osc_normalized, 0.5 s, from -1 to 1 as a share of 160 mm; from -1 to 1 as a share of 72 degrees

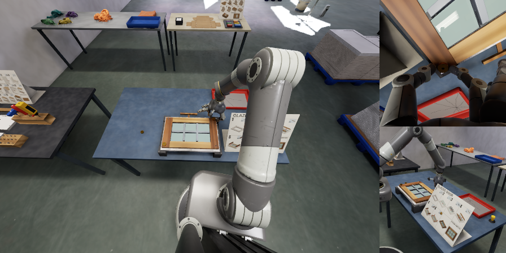R 602 100 922, 1 0 -100, 45 89 0, 30, tips 0 -28 176, 30 123 158, 0 26 178, -30 124 158. Base. Head 11 57. Camera 9 170 1679, 53 11 -84, 19 -98 0

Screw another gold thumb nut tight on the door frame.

[-0.001, 0.002, 0.001, -0.001, -0.002, 0.601, 0.74, 0.000, 0.047, -0.001, 0.000, 0.004, -0.008, 0.000, -0.020, 0.001, 0.000, 0.000, 0.000, 0.000, 0.000, 0.000, 0.000, 0.000]
